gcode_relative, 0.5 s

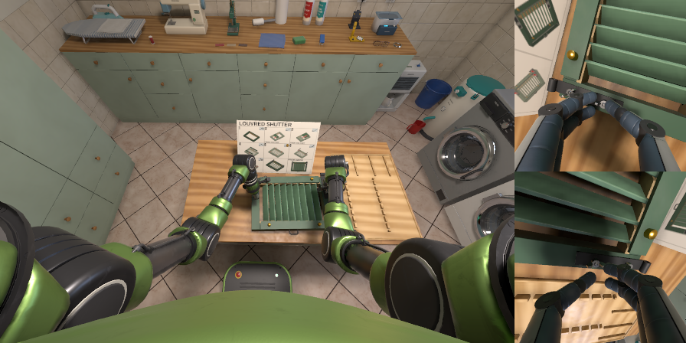R 522 -357 87, 27 -11 -96, 91 36 21, 10, tips 0 -15 145, 12 13 146, -12 13 146. L 511 13 87, 24 -14 -96, -95 -22 -20, 11, tips 0 15 146, 12 -13 147, -12 -14 147. Base. Camera 100 0 998, 49 1 -87, 2 -100 0

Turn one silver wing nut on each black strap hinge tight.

T1 G91 G1 X-0.2 Y-0.7 Z-16.1 A0.1 B0.2 C-0.2 S10.4
T2 G91 G1 X-0.1 Y-0.2 Z-16.3 A0.2 B0.2 C0.0 S11.4
